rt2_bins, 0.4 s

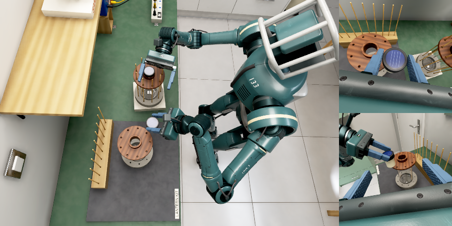R 512 72 1206, 20 94 -28, 98 -21 0, 110. L 507 224 1161, 75 -23 -62, -29 -96 0, 50. Base. Camera 499 523 1972, -6 -39 -92, -100 -4 9

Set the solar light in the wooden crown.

0 128 128 128 128 128 128 0 166 160 131 128 127 181 162 128 128 128
